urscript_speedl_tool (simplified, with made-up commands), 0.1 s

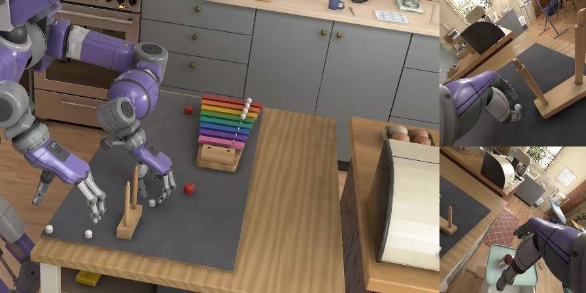R -203 670 950, 0 100 0, 99 0 -14, 96, tips 15 -12 123, 21 106 124, 4 106 125, -13 107 122. L -67 849 1283, 0 100 0, -99 0 14, 25, tips 15 -27 124, 24 -67 125, 7 -66 125, -10 -41 66. Base. Camera 1767, 6 48 88, 99 -12 0

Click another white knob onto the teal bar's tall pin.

right: speedl(in_tool([0.000, 0.000, 0.000, 0.00, 0.00, 0.00]), a=5)
right: rq_move(0)
right: set_thumb([0.000, 0.000, 0.000])
right: set_index([0.000, 0.000, 0.000])
right: set_middle([0.000, 0.000, 0.000])
right: set_ring([0.000, 0.000, 0.000])
left: speedl(in_tool([-0.005, 0.010, 0.049, 0.00, 0.00, 0.00]), a=5)
left: rq_move(215)
left: set_thumb([0.000, 0.000, 0.000])
left: set_index([0.000, 0.017, 0.000])
left: set_middle([0.000, 0.000, 0.000])
left: set_ring([0.000, 0.000, 0.000])
set_base([0.000, 0.000, 0.00])
